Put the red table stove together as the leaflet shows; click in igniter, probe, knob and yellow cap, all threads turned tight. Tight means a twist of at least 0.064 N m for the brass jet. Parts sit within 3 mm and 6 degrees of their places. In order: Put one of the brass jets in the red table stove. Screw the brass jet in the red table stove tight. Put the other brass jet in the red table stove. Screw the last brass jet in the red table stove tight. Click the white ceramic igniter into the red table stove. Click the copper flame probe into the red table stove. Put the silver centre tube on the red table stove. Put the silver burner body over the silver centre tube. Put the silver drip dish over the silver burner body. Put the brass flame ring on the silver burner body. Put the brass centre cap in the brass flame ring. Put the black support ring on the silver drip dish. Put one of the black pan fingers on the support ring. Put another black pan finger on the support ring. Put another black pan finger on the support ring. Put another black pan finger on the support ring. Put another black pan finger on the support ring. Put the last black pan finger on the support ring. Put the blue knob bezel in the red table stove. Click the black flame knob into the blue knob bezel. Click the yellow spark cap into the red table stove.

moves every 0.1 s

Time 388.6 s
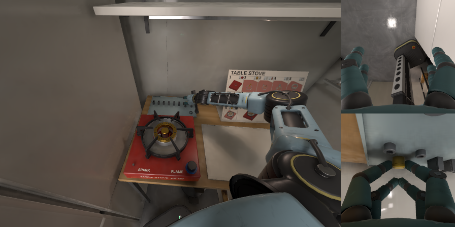C545 R533623413477563574405500470018t519484630i519518631m481506631r481494632e591557319 L387561206496600493513508599112t519566631i519434631m481434631r481566631e425532147 E474545

Rt500495500i500505500m500505500r500495500
Rt500489500i500510500m500516500r500484500
Rt500492501i500508500
Rt500498501i500502500
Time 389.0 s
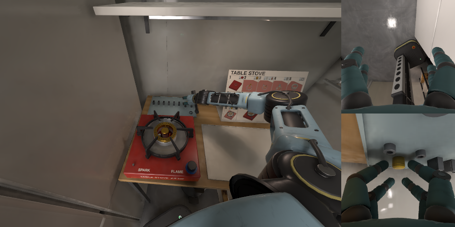C545 R533623413477564574405500470034t519475631i519526631m481518632r481483632e591557319 L387561206496600493513508599112t519566631i519434631m481434631r481566631e425532147 E474545

Rt500502500i500498500r500494499
hold
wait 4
R501498499
hold
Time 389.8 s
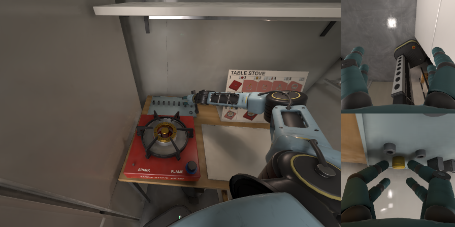C545 R533623413477563574405500470030t519477631i519524631m481523632r481477631e591557319 L387561206496600493513508599112t519566631i519434631m481434631r481566631e425532147 E474545

hold
hold
R500499499
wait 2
R500500500492500497500
